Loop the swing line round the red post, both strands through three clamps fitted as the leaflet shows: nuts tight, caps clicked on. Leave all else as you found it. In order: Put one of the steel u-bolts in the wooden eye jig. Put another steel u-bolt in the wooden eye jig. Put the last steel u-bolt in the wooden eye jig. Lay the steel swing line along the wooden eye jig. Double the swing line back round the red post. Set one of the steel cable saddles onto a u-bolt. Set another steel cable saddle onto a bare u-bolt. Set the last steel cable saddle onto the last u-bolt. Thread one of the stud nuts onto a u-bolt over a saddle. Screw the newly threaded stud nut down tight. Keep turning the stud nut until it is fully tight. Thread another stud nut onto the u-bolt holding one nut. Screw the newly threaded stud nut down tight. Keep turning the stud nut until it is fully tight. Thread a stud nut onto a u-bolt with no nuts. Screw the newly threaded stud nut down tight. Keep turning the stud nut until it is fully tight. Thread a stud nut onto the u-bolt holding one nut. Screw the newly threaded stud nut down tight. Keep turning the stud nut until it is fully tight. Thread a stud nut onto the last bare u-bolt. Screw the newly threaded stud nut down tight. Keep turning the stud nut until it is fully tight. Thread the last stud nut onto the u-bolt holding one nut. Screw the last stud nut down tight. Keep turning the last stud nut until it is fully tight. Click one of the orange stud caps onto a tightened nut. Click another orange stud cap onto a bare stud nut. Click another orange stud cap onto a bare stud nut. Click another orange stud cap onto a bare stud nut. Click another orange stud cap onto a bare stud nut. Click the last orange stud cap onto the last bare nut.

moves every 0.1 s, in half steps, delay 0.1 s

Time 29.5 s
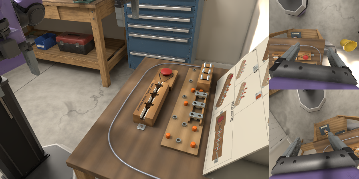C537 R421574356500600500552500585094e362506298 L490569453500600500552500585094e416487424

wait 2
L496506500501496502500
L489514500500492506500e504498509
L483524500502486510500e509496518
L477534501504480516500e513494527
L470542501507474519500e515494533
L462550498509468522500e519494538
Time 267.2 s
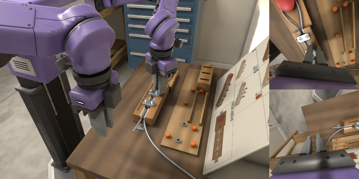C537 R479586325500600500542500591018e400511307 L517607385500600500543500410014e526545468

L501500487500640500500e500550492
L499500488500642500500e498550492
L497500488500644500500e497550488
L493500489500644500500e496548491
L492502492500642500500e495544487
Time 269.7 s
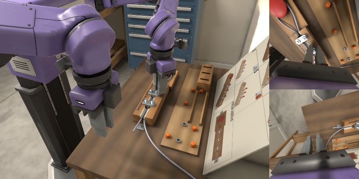C537 R479586325500600500542500591018e400511307 L517607385500600500533500406014e526544468

L499502488500642500500e498548486
L497502488500642500500e496548486
L493500489500644500500e496548491
L492500492500644500500e495544487
L490500492500644500500e493544489
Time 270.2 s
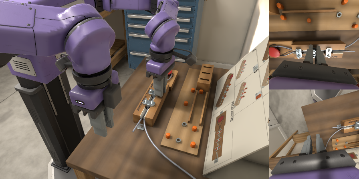C537 R479586325500600500542500591018e400511307 L516607382500600500436500424012e525555466

L490500494500634500500e493540489
L493500496498596501500e495530495
L496500499498544501510
L502500501498470501508
L507500502500412500500e505472505
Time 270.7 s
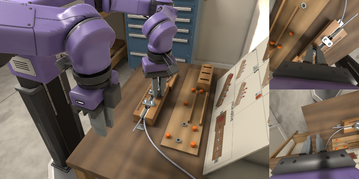C537 R479586325500600500542500591018e400511307 L515607381500600500402500481020e524562464

L510500506500374500500
L510500508500360500500e505462513
L509498510500358500500e505458513
L507500511500358500500e505456511
L504502514500358500500e504454514
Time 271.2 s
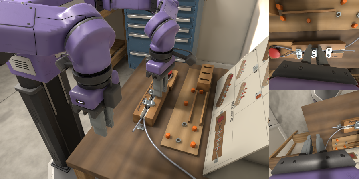C537 R479586326499600500542500591018e400511307 L516607383500600500461500408020e525553466

L501498512500356500500e502452514
L497498513500356500500e500456508
L497498511500364500500e499456511
L498498509500404500500
L499500504500456500480
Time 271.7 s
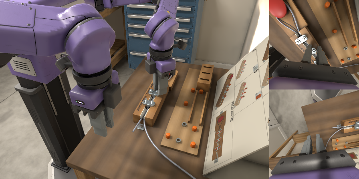C537 R479586325500600500542500591018e400511307 L516607385500600500555500416020e525544468

L501500498500530500500
L502500493501588502500e502534493
L503500489501626502500
L501502487500640500500e501550489
L499502488500642500500e498550492
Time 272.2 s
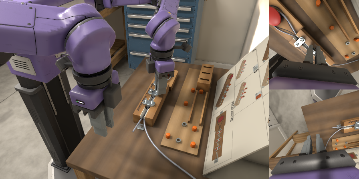C537 R479586325500600500542500591018e400511307 L517607384500600500503500400012e526549467

L495500489500642500500e496550486
L493500489500642500500e496550491
L492502492500644500500e495544487
L488500493500644500500e493546489
L488500495500636500500e493540489
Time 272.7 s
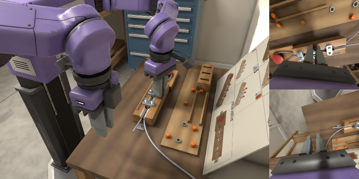C537 R479586325500600500542500591018e400511307 L516607382500600500415500447012e525559465

L491500498500596500500e495532495
L496500499501550502500
hold
L500500500500504500500
hold
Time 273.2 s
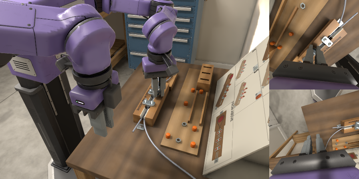C537 R479586325500600500542500591018e400511307 L515607381500600500401500487012e524563464

hold
hold
L503500503500454500510
L507500504500406500508e506470507
L510500506500370500500
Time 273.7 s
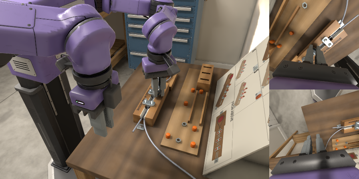C537 R479586325500600500542500591018e400511307 L515607381500600500406500467012e524560465

L510500508500360500500e506456509
L509500510500358500500e506458515
L505500511500356500500e505456513
L503500512500356500500e503458512
L501500512500356500500e502452514
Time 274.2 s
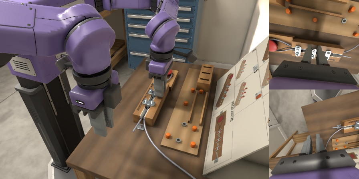C537 R479586325500600500542500591018e400511307 L517607383500600500471500404020e525553466

L499498513500358500500e501454510
L499498513500366500500e499452511
L498498509500404500500e499470502
L499500504500456500480e499484504
L501500498500528500500
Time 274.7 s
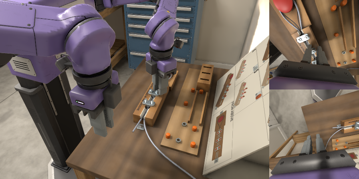C537 R479586325500600500542500591018e400511307 L516607386500600500558500418020e525544469

L502500493500588500500e501528498
L503500489500626500500
L501500487500640500500e501550489
L499500488500642500500e498550486
L495500489500642500500e497552488
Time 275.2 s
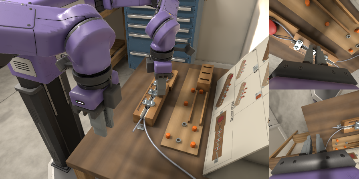C537 R479586325500600500542500591018e400512307 L517607384500600500493500400014e526549468

L493500489500642500500e496550491
L492500492500644500500e495544487
L490500492500644500500e493544489
L490500494500636500500e493540489
L493500496500596500500e494530493
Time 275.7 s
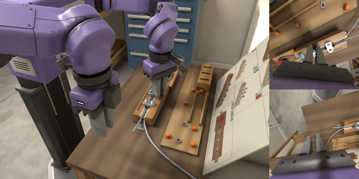C537 R479586325500600500542500591018e400511307 L515607381500600500406500466014e524560464

L498500499500544500510
L502500501500470500507
L507500504500412500500e504476509
L510500506500374500500
L510500508500360500500e507458511
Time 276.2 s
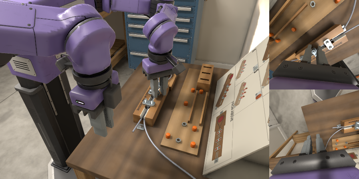C537 R479586325500600500542500591018e400511307 L515607382500600500409500458021e524560464

L509500510500358500500e507454511
Re498502501 L507500511500356500500e505456513
L503498512500358500500e503456512
L502498514500358500500e502452514
L498500515500358500500e501456510
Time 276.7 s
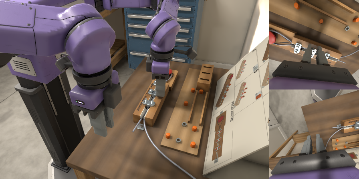C537 R479586325500600500542500591018e400511307 L517607384500600500501500400021e526549467

L497500513500364500500e499454511
L498498507500402500500e499470502
L499500502500456500480
L501500498500530500500
L502500493500588500500e501526498
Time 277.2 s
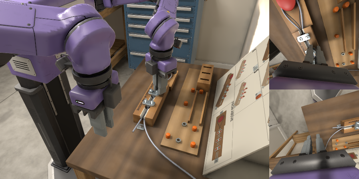C537 R479586325500600500542500591018e400511307 L516607385500600500558500419013e525544469

L504500491500626500500e501542489
L501500489500640500500e501546489
L499500488500642500500e498546486
Re498504501 L495502489500642500500e496548486
L493500489500642500500e495550489
